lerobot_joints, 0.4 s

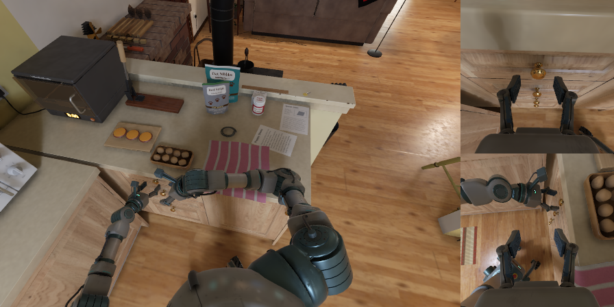R joints 46 31 -58 120 -141 76 28, 470 -9 993, 46 44 -77, 69 -72 0, 63. L joints 35 18 -48 61 72 -21 139, 649 54 811, 64 -59 -48, -68 -73 -1, 62. Torso joints 442. Base. Head -31 54. Camera 56 -39 1735, 50 -30 -81, -51 -86 0
{"right_j1.pos": 45.5, "right_j2.pos": 30.6, "right_j3.pos": -58.5, "right_j4.pos": 120.5, "right_j5.pos": -140.9, "right_j6.pos": 75.8, "right_j7.pos": 27.6, "right_grip.pos": 66, "left_j1.pos": 35.2, "left_j2.pos": 17.8, "left_j3.pos": -47.8, "left_j4.pos": 61.4, "left_j5.pos": 72.3, "left_j6.pos": -21.1, "left_j7.pos": 139.1, "left_grip.pos": 64, "t1.pos": 441.9, "forward.pos": 0.0, "left.pos": 0.0, "turn_left.pos": 0.0, "pan.pos": -30.6, "tilt.pos": 54.3}

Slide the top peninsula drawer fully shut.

{"right_j1.pos": 45.6, "right_j2.pos": 30.6, "right_j3.pos": -58.4, "right_j4.pos": 120.5, "right_j5.pos": -140.8, "right_j6.pos": 75.9, "right_j7.pos": 27.6, "right_grip.pos": 66, "left_j1.pos": 27.9, "left_j2.pos": 29.3, "left_j3.pos": -45.9, "left_j4.pos": 80.4, "left_j5.pos": 62.4, "left_j6.pos": -23.5, "left_j7.pos": 153.3, "left_grip.pos": 64, "t1.pos": 441.0, "forward.pos": 0.0, "left.pos": 0.2, "turn_left.pos": 0.0, "pan.pos": -30.6, "tilt.pos": 54.2}
